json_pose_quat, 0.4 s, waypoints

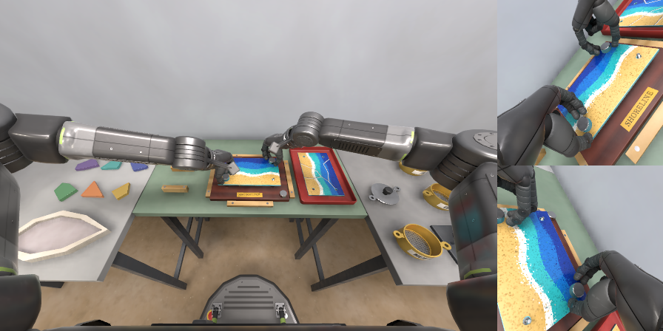R 530 -89 65, 0 -1 -100, 82 57 -1, 31, tips 15 24 124, 24 70 125, 6 70 125, -10 40 65, -21 39 59. L 450 82 66, -1 0 -100, -93 38 1, 32, tips 15 -23 124, 24 -70 125, 6 -70 125, -10 -41 65, -21 -40 59. Base. Head 0 46. Camera 91 0 526, 66 0 -75, 0 -100 0
{"right": {"position": [0.530, -0.089, 0.065], "rotation": [0.003, 0.461, 0.887, -0.006], "gripper": 0.031, "thumb": [0.015, 0.024, 0.124], "index": [0.024, 0.070, 0.125], "middle": [0.006, 0.070, 0.125], "ring": [-0.010, 0.040, 0.065], "little": [-0.021, 0.039, 0.059]}, "left": {"position": [0.450, 0.082, 0.066], "rotation": [0.004, 0.558, -0.830, -0.001], "gripper": 0.032, "thumb": [0.015, -0.023, 0.124], "index": [0.024, -0.070, 0.125], "middle": [0.006, -0.070, 0.125], "ring": [-0.010, -0.041, 0.065], "little": [-0.021, -0.040, 0.059]}, "base": [0.000, 0.000, 0.000], "head": [0.000, 0.806]}

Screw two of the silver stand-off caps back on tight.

{"right": {"position": [0.532, -0.090, 0.065], "rotation": [0.001, 0.161, 0.987, -0.003]}, "left": {"position": [0.451, 0.081, 0.066], "rotation": [-0.001, 0.790, -0.613, -0.002], "thumb": [0.016, -0.023, 0.124], "index": [0.023, -0.071, 0.125], "ring": [-0.010, -0.040, 0.066], "little": [-0.021, -0.039, 0.060]}}
